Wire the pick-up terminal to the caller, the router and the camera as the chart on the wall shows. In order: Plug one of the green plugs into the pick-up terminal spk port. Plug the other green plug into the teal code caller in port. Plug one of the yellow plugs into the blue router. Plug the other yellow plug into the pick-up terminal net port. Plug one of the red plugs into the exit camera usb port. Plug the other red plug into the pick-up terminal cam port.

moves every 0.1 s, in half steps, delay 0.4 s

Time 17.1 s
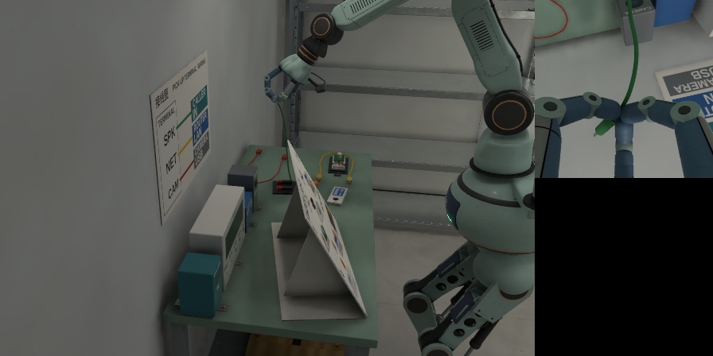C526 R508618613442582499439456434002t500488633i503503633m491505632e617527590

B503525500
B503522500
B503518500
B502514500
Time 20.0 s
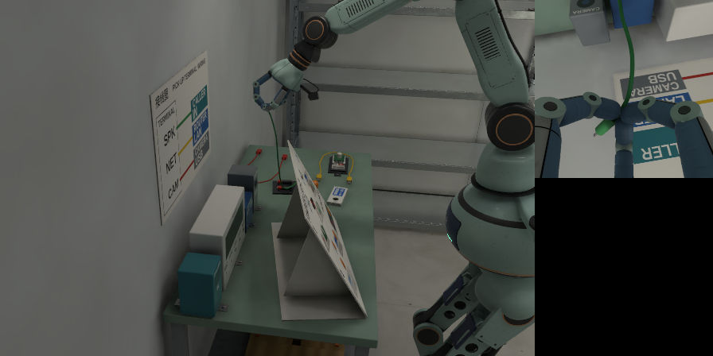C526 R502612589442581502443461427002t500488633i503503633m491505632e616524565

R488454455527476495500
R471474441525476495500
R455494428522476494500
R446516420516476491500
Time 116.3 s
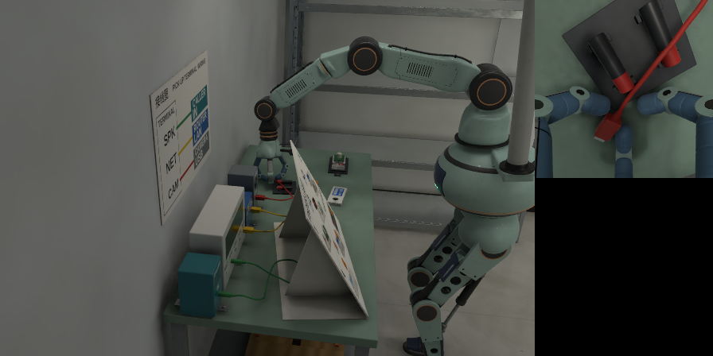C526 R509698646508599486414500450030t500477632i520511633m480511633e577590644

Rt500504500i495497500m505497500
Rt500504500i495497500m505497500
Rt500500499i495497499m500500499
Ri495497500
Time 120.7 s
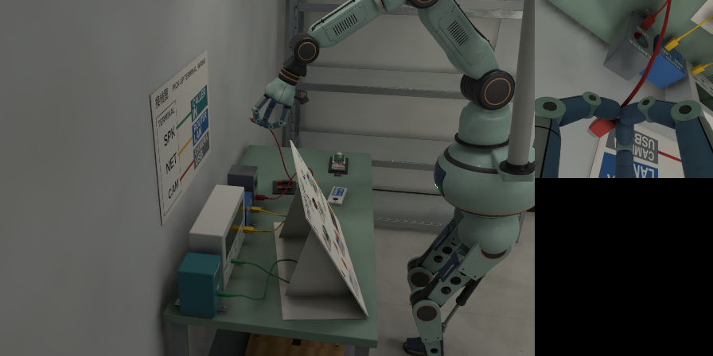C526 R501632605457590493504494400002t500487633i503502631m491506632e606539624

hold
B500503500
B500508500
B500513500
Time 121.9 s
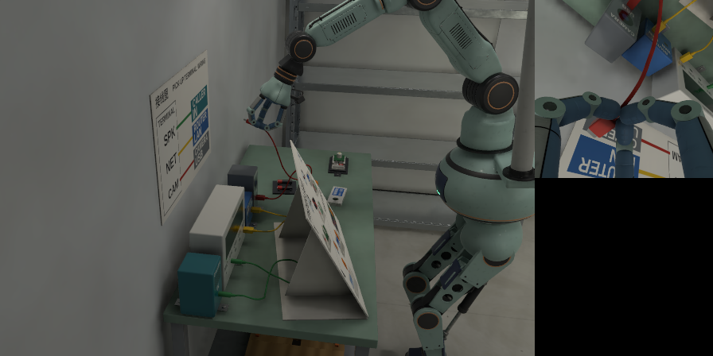C526 R498631591457590492506494400002t500487633i503503631m491506632e603539610

B500537500
B500536500
B500534500
B500532500
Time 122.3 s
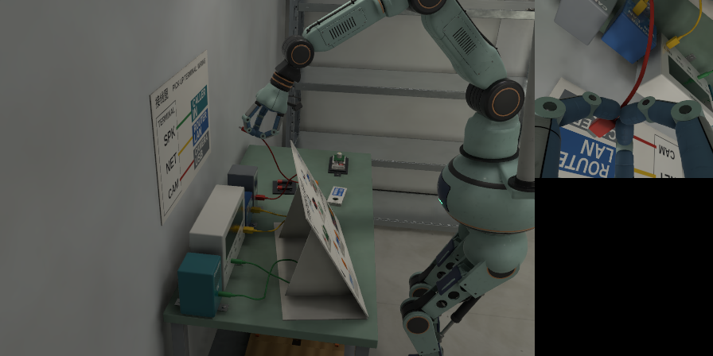C526 R496631576457590492506494400002t500487633i503503631m491506632e601539594

B500528500
B500524500
R502500502 B500520500
B500516500
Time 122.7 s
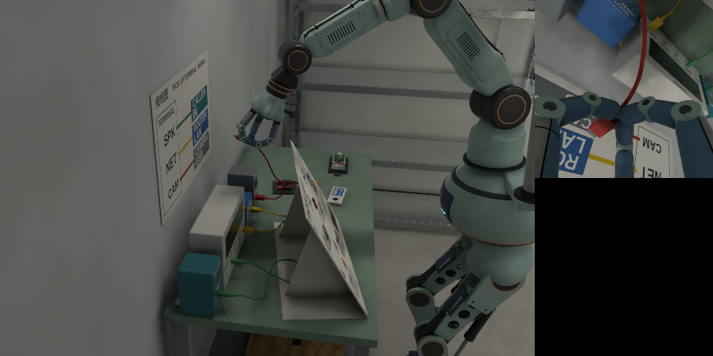C526 R493631561457590492506494400002t500487633i503503631m491506632e598539580

B500512500
B500507500
hold
hold
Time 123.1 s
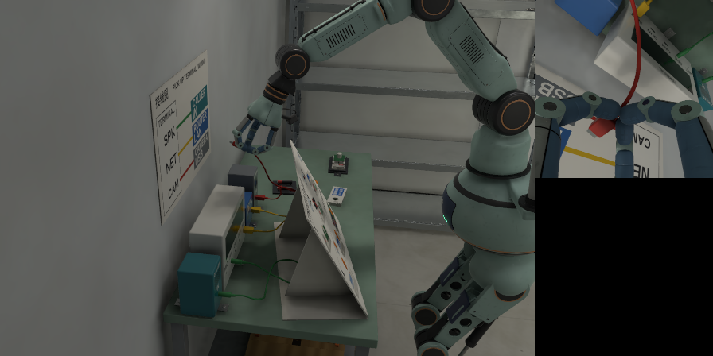C526 R492631551457590492506495400002t500487633i503503631m491506632e597539570

hold
hold
hold
R508510491505494495500
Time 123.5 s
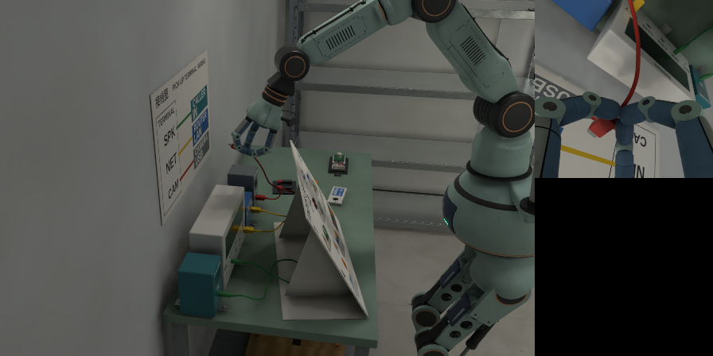C526 R491631550457590492506494400002t500487633i503503631m491506632e596539569

R514522482511488488500
R518534473513484484500
R521540467514480480500
R521542465513478476500
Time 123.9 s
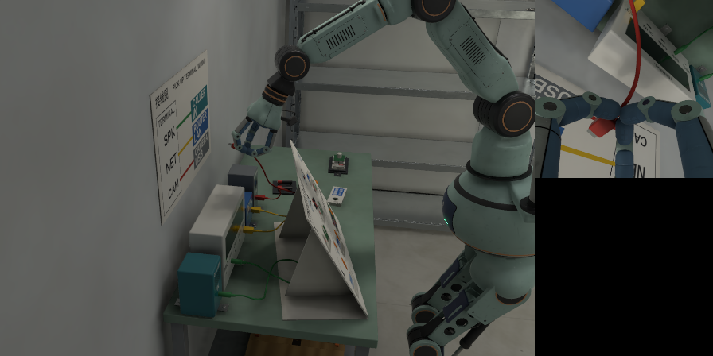C526 R492632549458591493508496400002t500487633i503503631m491506632e596539568

R519544465513478474500
R515544466511480476500
R511546463509480473500
R510550461507480473500
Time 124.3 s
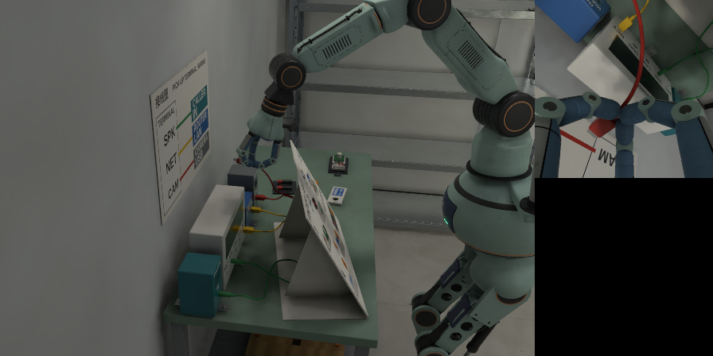C526 R497640543473596497522504403002t500487633i503503631m491506632e591545564

R506556458507482473500
R504568458509488475500
R502582460510498480500
R502586468512512492500
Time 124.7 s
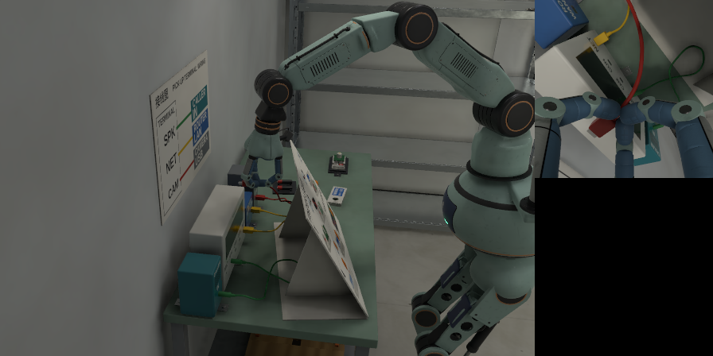C526 R500651535492600502538505408002t500487633i503503631m491506632e583557557

R502580482513524507500i496497497
R504570493513528515500i497497498
R502564498511528518500
R502566500508526522500
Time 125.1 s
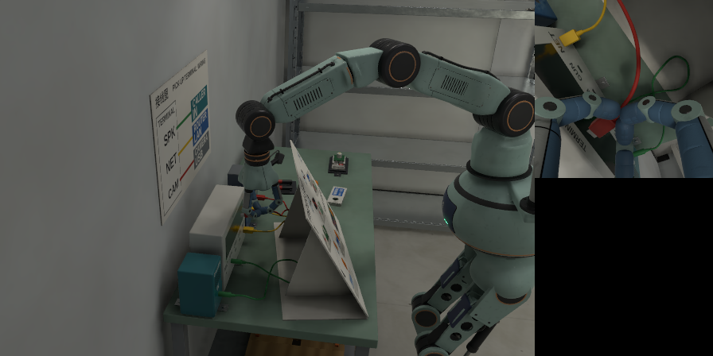C526 R501667527506599510540507408002t500487633i503503631m491506632e575576549

R500568502506524522500i496497497m504497497
R499556504504516513500t500505497i495497497m505496497
R497546504503508507500t500506497i494496496m506496496
R498526502501502504500t500506496i494496495
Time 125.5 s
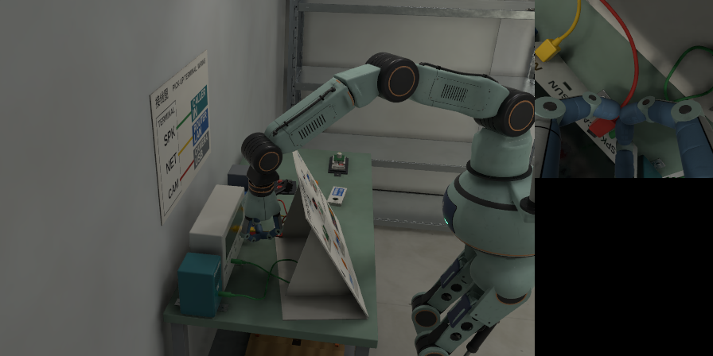C526 R502682527496598518518519403002t500487633i503502632m491506632e575580545

Rt500507496i493495495m507495495
Rt500504497i496497497m504497497
hold
R498500500
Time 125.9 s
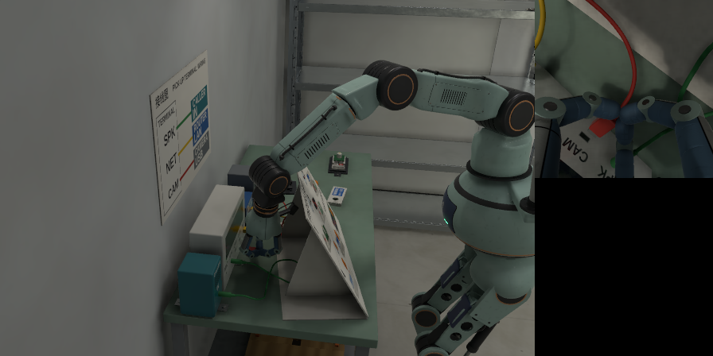C526 R501692527491597521509522403002t500487633i503502632m492506632e574584544

R491500502501502496500t500505497
R485498503499504494500i495497497m505496497
R485498503t500506497i494496496m505496496
R487498502t500506496i494496495m506496495
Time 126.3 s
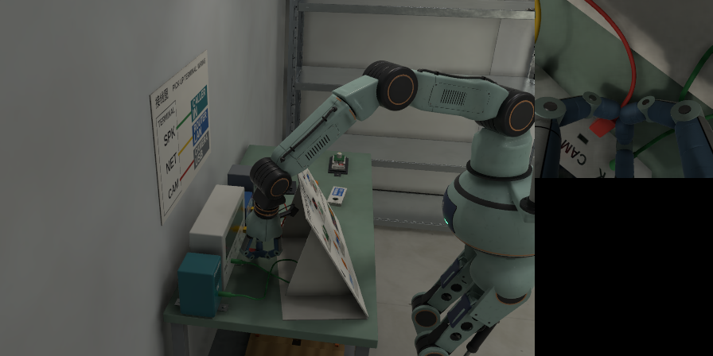C526 R501692527491597521510521403002t500487633i503502632m492506632e574584544

R492500500t500507495i493495494m507495494
R494500501t500505497i496497497m504497497
R492500500
R492500500500498500500
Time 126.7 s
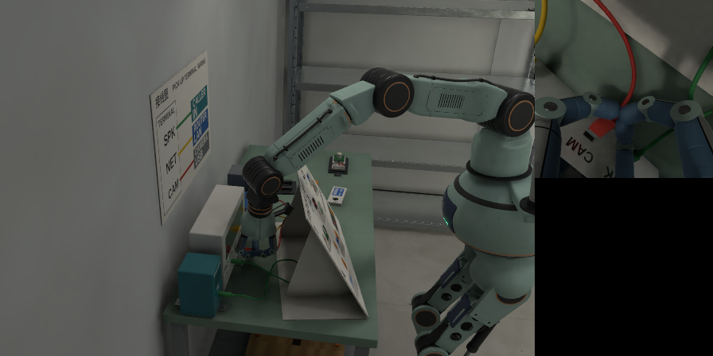C526 R498692528494598520508521403002t500487633i503502632m492506632e572589545

R492500500502492500500i495496497
R489500502502486500500t500506497i494496496m505496496
R485498501502484500500t500506496i493495495m506495495
R483498503502482500500t500507495i492495494m507495494
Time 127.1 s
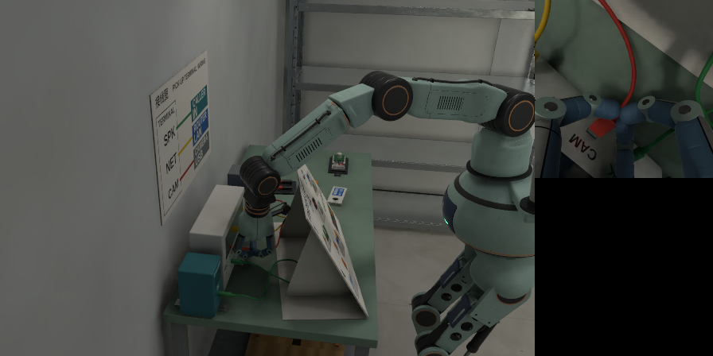C526 R497692528494598521509521403002t500488633i503503632m492506632e572591545

R481498502502482500500
R479498504502484500500t500507495i492494494m508494494
R475498503500488500500t500507495i491493493
R471498500t500508495m509494493
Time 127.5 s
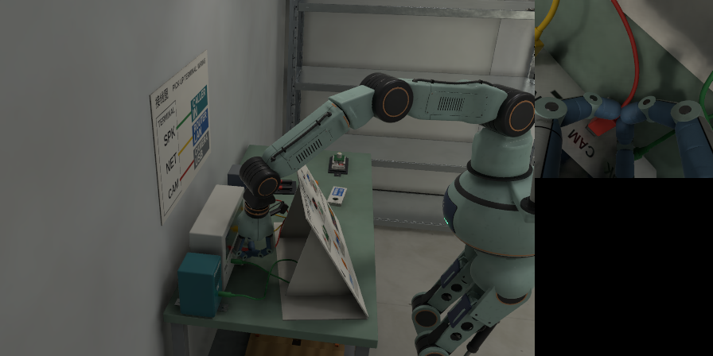C526 R496692528492597521520523405002t500488633i503503632m492506632e572592544

R475500501t500507495m508494493
R473500501
R471500500t500508495i490492492m509493493
Rt500508494i489492491m510493492
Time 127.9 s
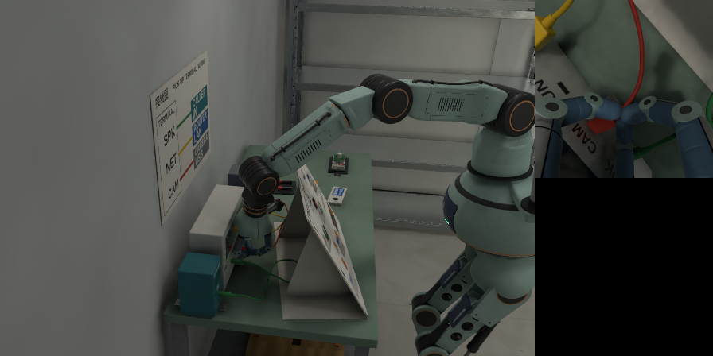C526 R495692529492597522527523406001t500489633i504504632m492506632e572593545

Rt500509494i488491491
Rt500506496i491493494m507495495
R474500499t500503498i495495497m504496497
R482500498
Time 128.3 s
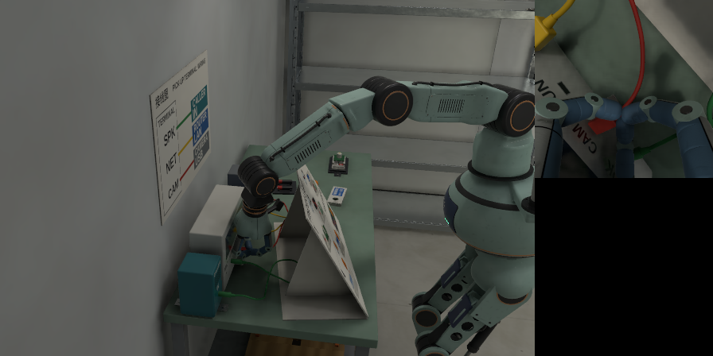C526 R495692529492597522527523406001t500489633i504504632m493506632e572594545

R491500496500496502500
R503502496t500504497
R511502494t500504497
R513502496t500501498i499498498m501499498
Rt500496498i508503499m496503499
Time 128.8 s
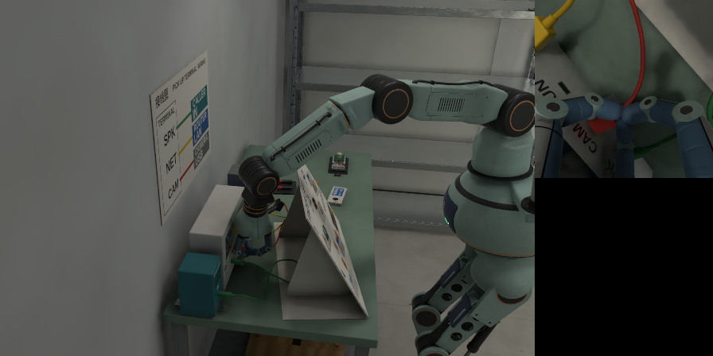C526 R495691529491597522527523407002t500489633i504504632m492506633e572592545

Rt500493499i514507500m492505500
Rt500493500i515508502
Ri509505502m494503501
Ri504502501
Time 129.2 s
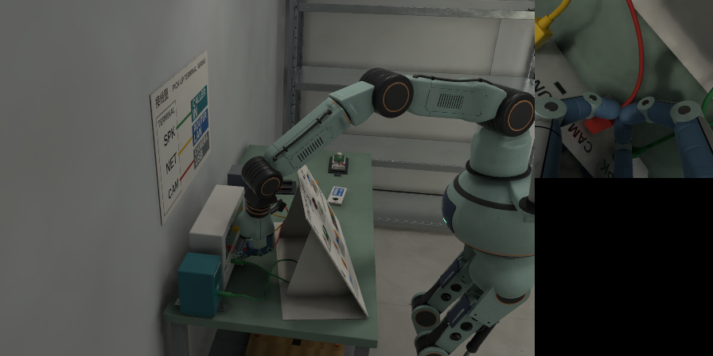C526 R496692528490597521528523407003t500487633i504503631m490505632e572588545

Rm498502501
Rm498502501
hold
Rm498503501
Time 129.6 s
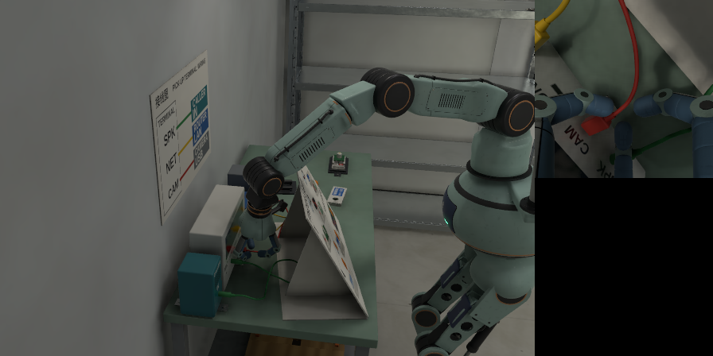C526 R497692528490597521528523407023t500480633i517510633m484509632e573588544

hold
Rm498503501
R500496498
R504474491500498498500m497503501
R507448483499496496500
R512426470493490493500m500499500
R512414460488482489500
R507412454483476491500
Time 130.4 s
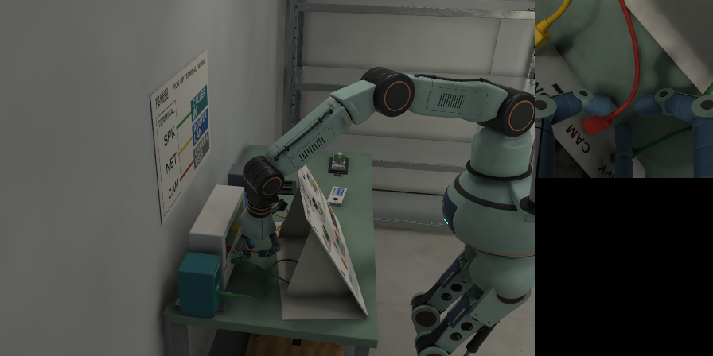C526 R497689527491597521529523407025t500480633i517510633m482511633e573587544

R500412457479474494500m501499500
R489406471477480504500
R482402490478488516500t500494500i505503500m495503500
R482400509479496526500t500487503i515509507m485509507
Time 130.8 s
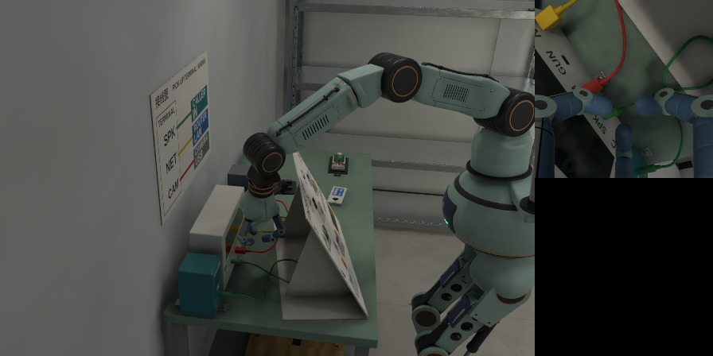C526 R499672519495599513541514410025t500480633i517510633m482510633e576577544

R488402520482504529500t500484507
R504402523484510529500t500489505m490506505
R522402523484512529500
R540408522485512526500i502501500
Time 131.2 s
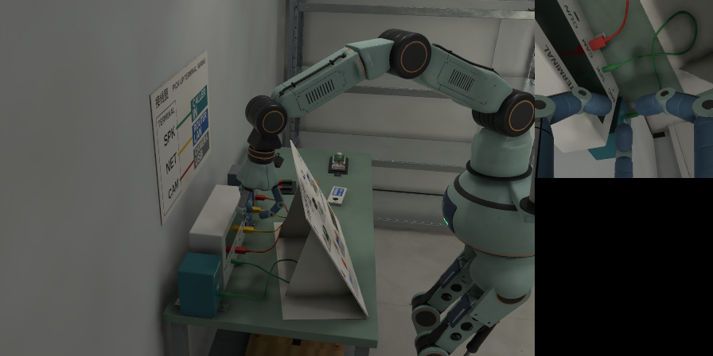C526 R496651515484599495549504413036t500474634i522513634m477513635e582561550

R555412519488512520500
R566418515489512516500
R571424510489510512500t500499501
R574430508492510511500
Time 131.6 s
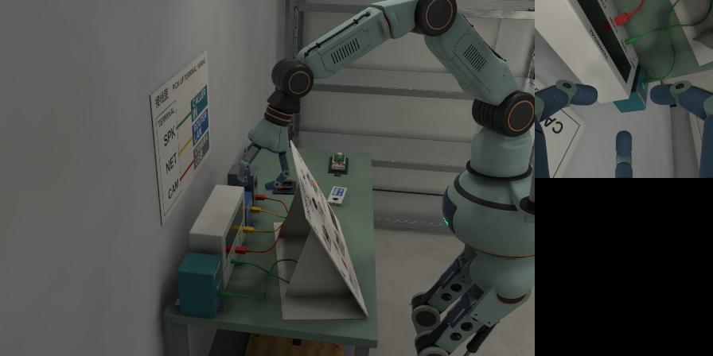C526 R500630520462592486541503409058t500463639i532519640m468519640e598539558

R572436508492510509500
R558450505493508505500
R540468502495504503500
R518484500
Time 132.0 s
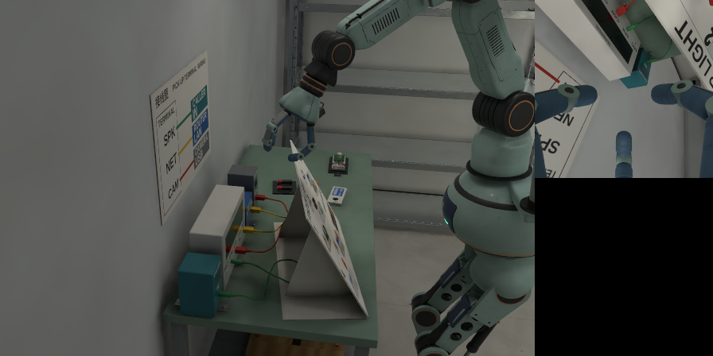C526 R514613523451585482534500406060t500462639i533519640m468519640e618525565

hold
R500500500
hold
hold
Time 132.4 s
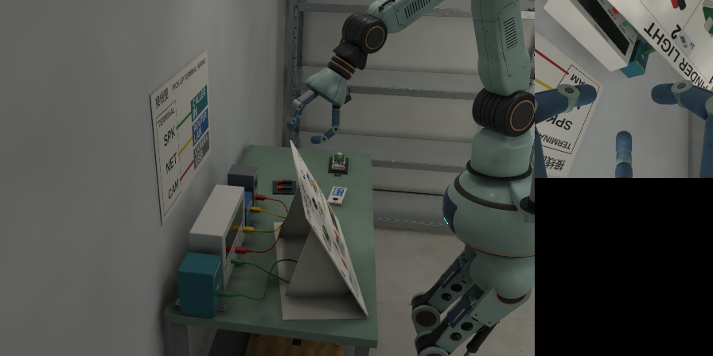C526 R524605524447583481530497405060t500462640i533519639m468519640e630520569

hold
hold
hold
hold
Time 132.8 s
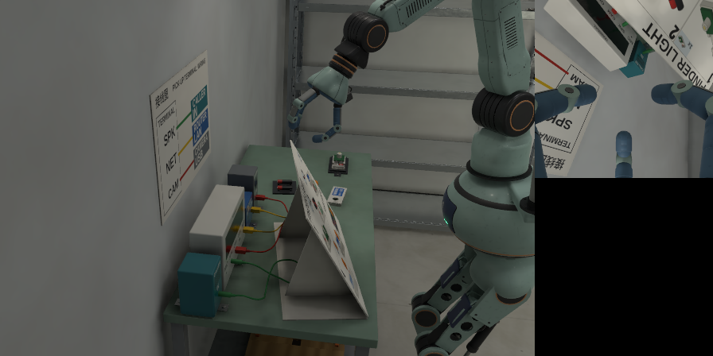C526 R524605524448583481530497405060t500462640i533519639m468519640e630520569

hold
hold
hold
hold
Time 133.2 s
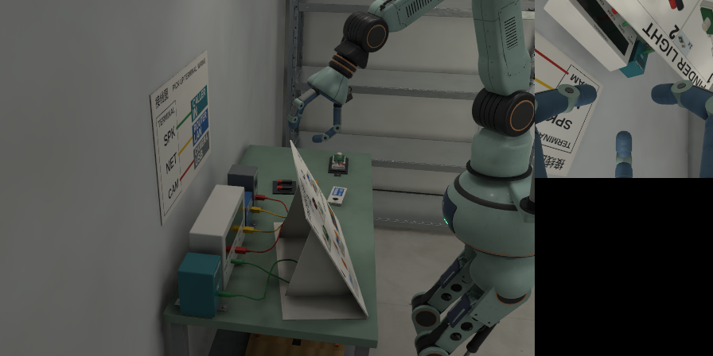C526 R524605524448583481530497405060t500462640i533519639m468519640e629520569

done
